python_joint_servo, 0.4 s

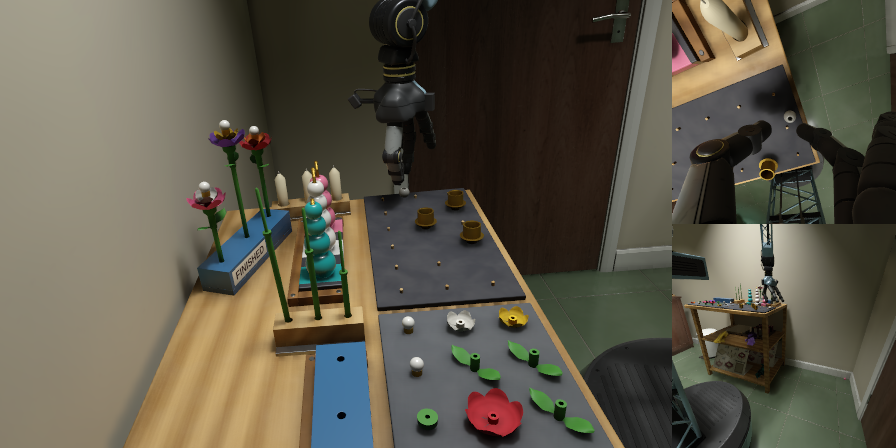R joints 32 47 35 112 134 -35 -45, 669 -45 876, 1 0 -100, -20 -98 -1, 33, tips 0 -29 175, 30 122 159, 0 27 178, -30 124 157. Torso joints 554. Base. Camera 573 910 1252, 22 -86 -46, -97 -20 -10
arm.servo_j([0.553, 0.820, 0.614, 1.954, 2.338, -0.619, -0.780])
arm.gripper.move(0.033)
arm.move_thumb(0.000, -0.029, 0.175)
arm.move_index(0.030, 0.122, 0.159)
arm.move_middle(0.000, 0.027, 0.178)
arm.move_ring(-0.030, 0.124, 0.157)
torso.move(0.554)
base.move(0.000, 0.000, 0.000)

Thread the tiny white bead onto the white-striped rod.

arm.servo_j([0.571, 0.838, 0.615, 1.946, 2.333, -0.627, -0.805])
arm.move_index(0.030, 0.126, 0.155)
